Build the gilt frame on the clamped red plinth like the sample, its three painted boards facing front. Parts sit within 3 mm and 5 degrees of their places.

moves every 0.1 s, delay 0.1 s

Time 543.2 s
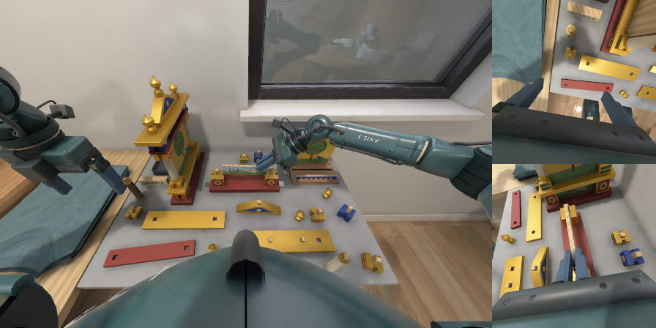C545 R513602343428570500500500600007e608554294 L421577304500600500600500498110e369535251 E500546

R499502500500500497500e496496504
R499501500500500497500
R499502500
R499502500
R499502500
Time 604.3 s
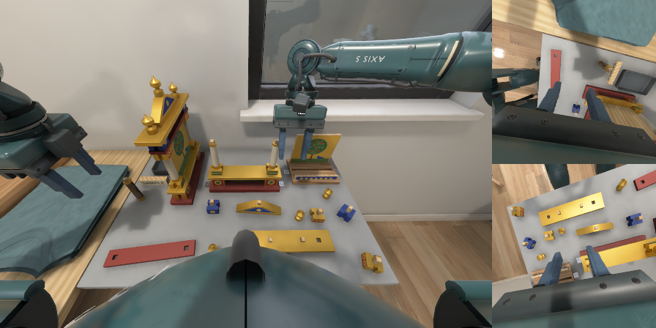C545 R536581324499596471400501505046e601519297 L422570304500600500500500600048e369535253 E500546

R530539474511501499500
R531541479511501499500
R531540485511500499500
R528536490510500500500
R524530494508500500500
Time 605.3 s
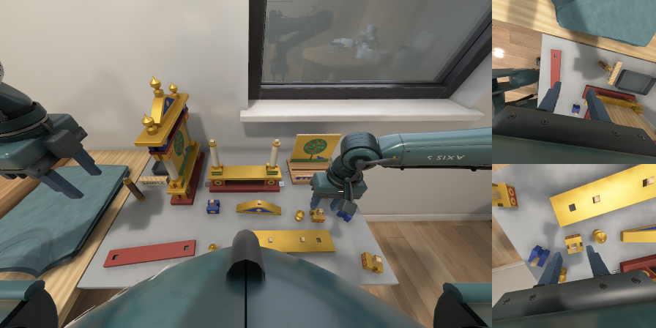C545 R559612310501600500400501506046e622529280 L422570304500600500500500600048e369535253 E500546

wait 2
R500510500
R500520500
R500525499
R500524499
R500519500e501514502
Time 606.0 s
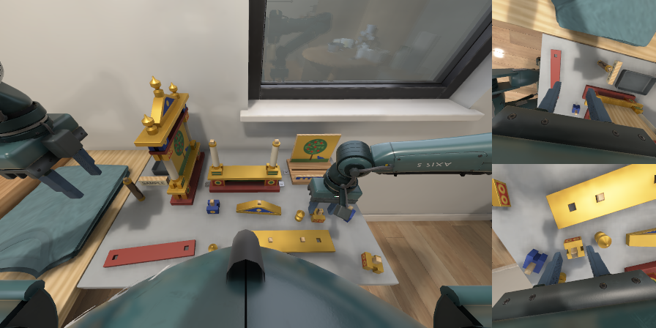C545 R559620310501600499400501506046e621533282 L422570304500600500500500600048e369535253 E500546

R500513500e502513500
R500507500e502509499
Re500503500
hold
R500500500501500500479
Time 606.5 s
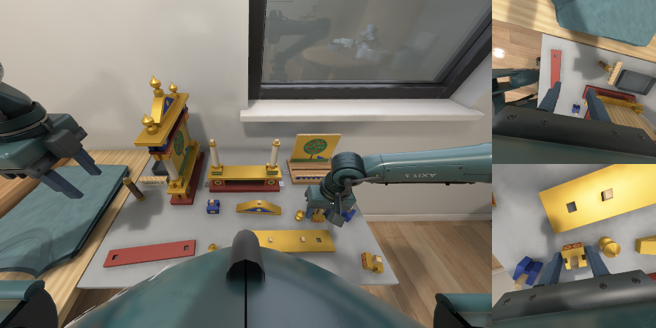C545 R559624310500600500400500506046e621537283 L422570303500600500500500600048e370535253 E500546

hold
hold
hold
hold
hold
R500489500
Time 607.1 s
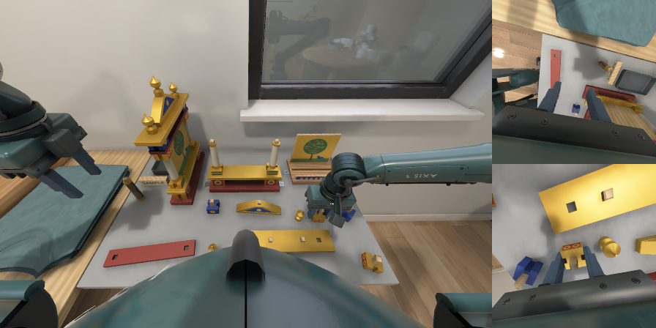C545 R559625310500600500400500506035e621537282 L422570304500600500500500600048e369535253 E500546

R500477500
R500465500500499500500
R500455500
R500448500499499500500e506479488
R499444500499499500500e504477489
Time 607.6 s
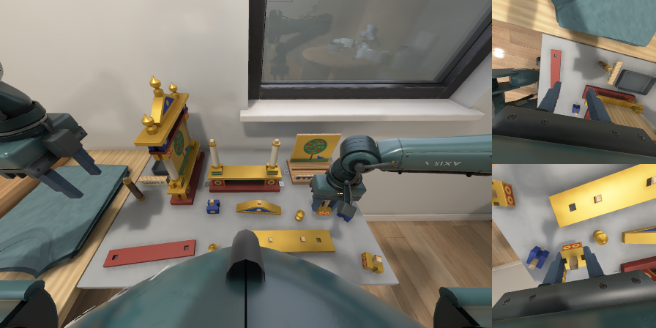C545 R559607310500600501400500506035e624530277 L422570304500600500500500600048e369535253 E500546

R499443500e502478490
R498445501500499500500e499480493
R494445507e494478499
R488449513499499500500
R479457523499498500500
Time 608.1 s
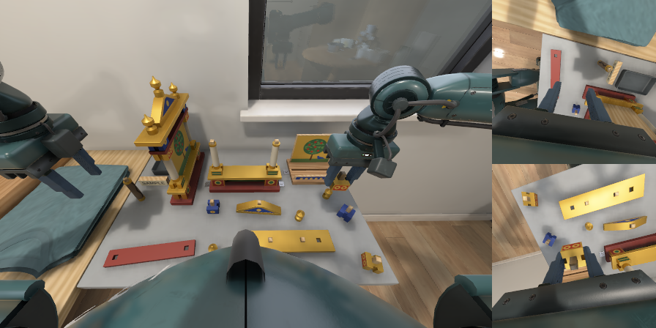C545 R557577312500600501400500504035e622518275 L422570304500600500500500600048e369535253 E500546

R471468532 L500500500
R466483538
R464495540501499500500e461490532
R463504541e459495531
R464508541501499500500e459500529
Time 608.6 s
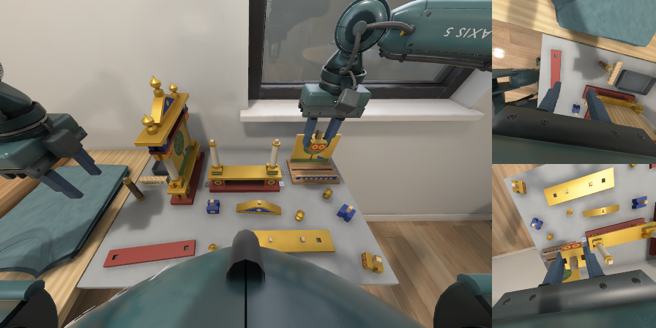C545 R541566331500600500400500501035e602511292 L422570303500600500500500600048e369535253 E500546

R468509537e462504525
R474508531e468505519
R481506523501499501500
R487504516
R494502508
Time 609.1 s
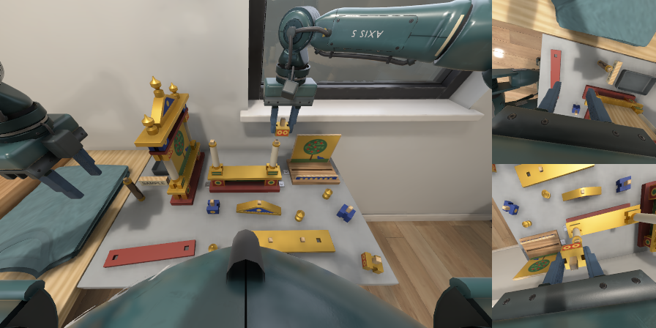C545 R526569347500600500400500500035e586513302 L422571303500600500500500600048e370535253 E500546

hold
hold
hold
hold
hold
R500500498
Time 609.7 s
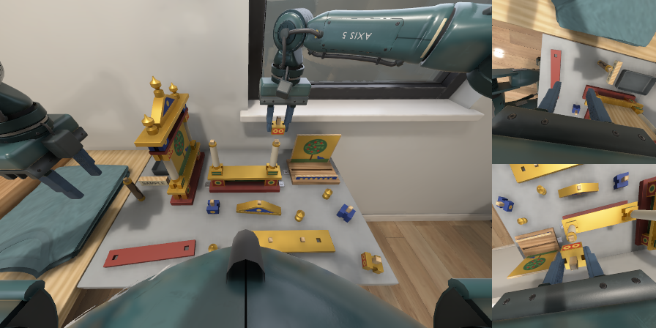C545 R526570349500600500400500500035e586513303 L422571303500600500500500600048e369535253 E500546

R500501496
R500501495
R500501495
R500501495
R500501495500500499500
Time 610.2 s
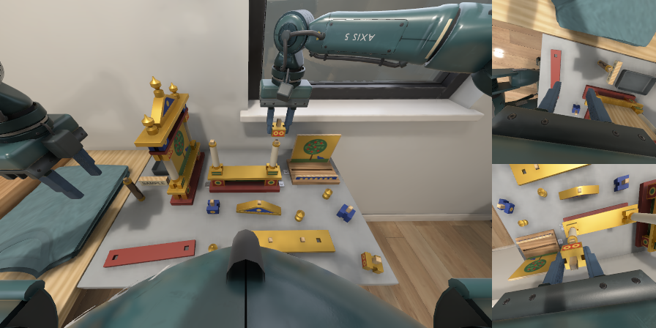C545 R526570346500600500400500500035e587513302 L422571303500600500500500600048e369535253 E500546

R500502495
R501502495
R501502496
R500502496
R500504498
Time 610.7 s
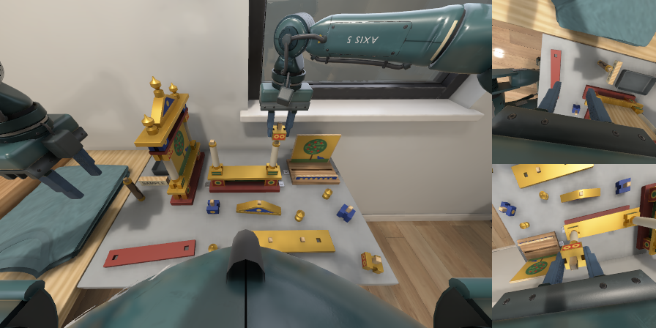C545 R526571344501600500400501500035e588513301 L422571303500600500500500600048e369535253 E500546

R500505499499500500500
R501505500
R500505500
R500505500
R500505500
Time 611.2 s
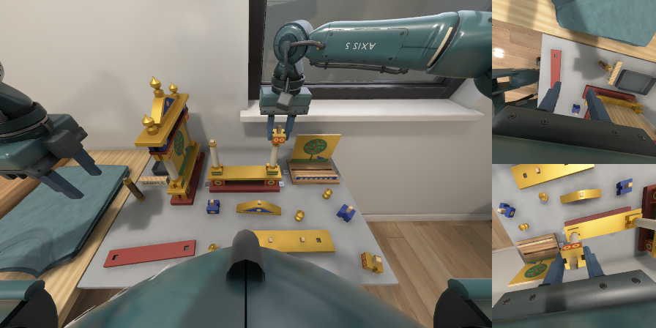C545 R526574343501600500400501500035e588514302 L422571303500600500500500600048e369535253 E500546

R500505500
R500505500
R500505500
R500505500
hold
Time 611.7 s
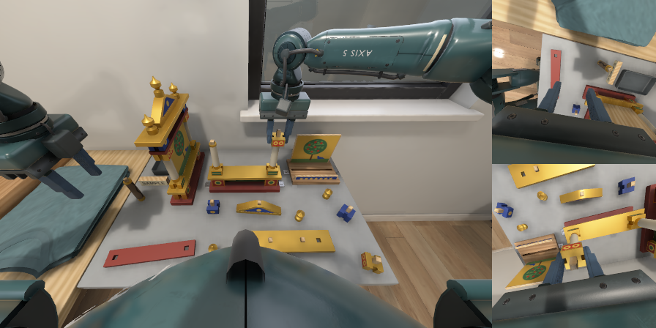C545 R526576344500600500400500500035e588515302 L422571303500600500500500600048e369535253 E500546

hold
R500501500500500500513
R500500501
hold
hold
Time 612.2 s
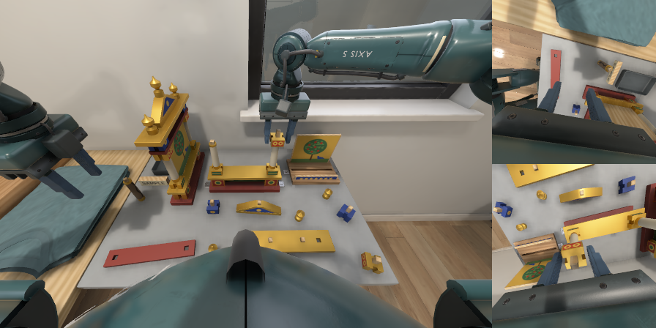C545 R526576344500600500400500500048e588516302 L422571303500600500500500600048e369535253 E500546

hold
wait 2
R500490500
R500479499
R501471498500501500500e498485494
R503469496499501500506
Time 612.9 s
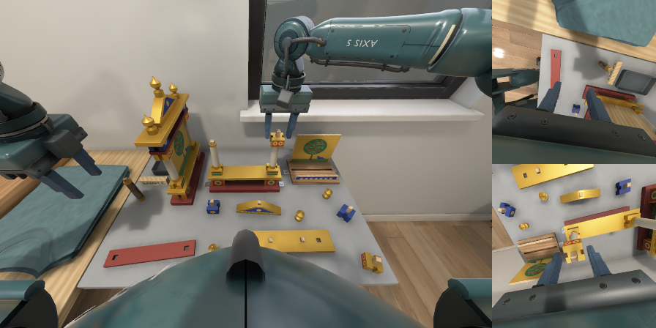C545 R526569343500600500400500500048e588512301 L422570303500600500500500600048e369535253 E500546

R509479485498502500500
R517494473497503500500
R523507464497504500500
R526515459496505500500
R527521457496506500500e535506479
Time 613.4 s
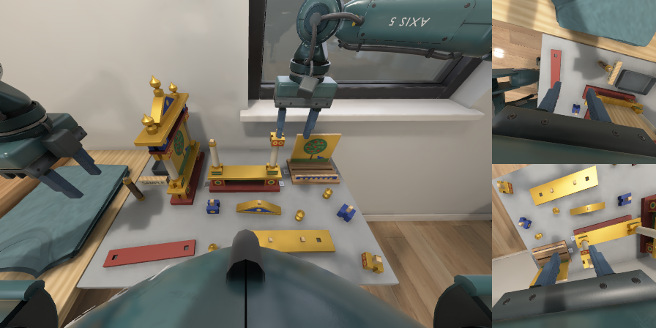C545 R535566328500600495400500507054e601511293 L422570303500600500500500600048e370535253 E500546

R526523457496506500500e533508478
R527524458495505500500e533512477
R528525459495505501500e531515476
R528526461495505501500
R530527462496505500500
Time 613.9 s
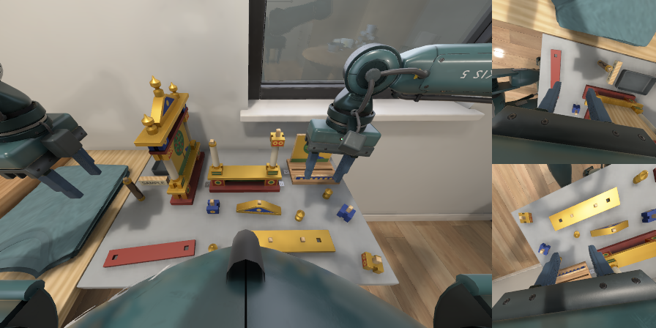C545 R550580305498599488401500517054e619518280 L422570303500600500500500600048e369535253 E500546

R531528466496505500500
R533529468496506501500
R534530470496506501500
R535531471495505500500
R535532474495505500500
